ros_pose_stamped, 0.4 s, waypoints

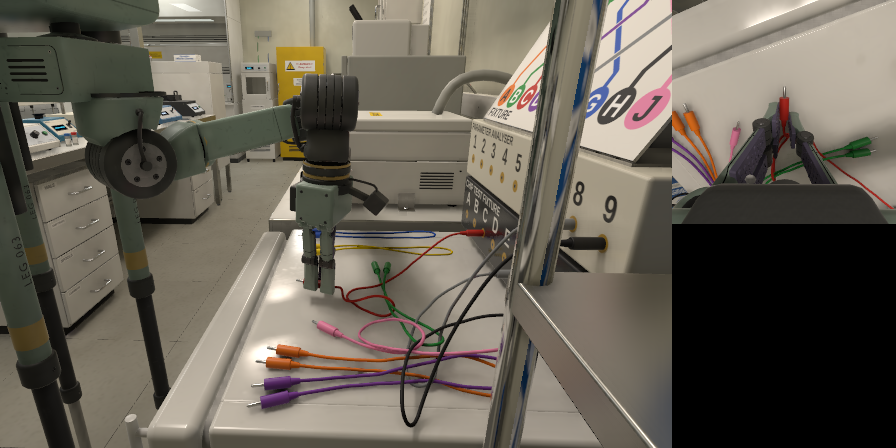R 551 -81 37, -5 1 -100, 22 97 0, 10. Base. Camera 638 -609 309, -12 94 -33, 99 13 0
pose: {position: {x: 0.5513, y: -0.0812, z: 0.0372}, orientation: {x: -0.112, y: -0.993, z: -0.004, w: 0.025}}
gripper: {position: 0.0104}
base: {forward: 0.0000, left: 0.0000, turn_left: 0.000}

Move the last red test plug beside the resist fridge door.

pose: {position: {x: 0.5451, y: -0.0800, z: 0.0192}, orientation: {x: -0.125, y: -0.992, z: -0.003, w: 0.025}}
gripper: {position: 0.0003}
base: {forward: 0.0003, left: 0.0000, turn_left: 0.000}
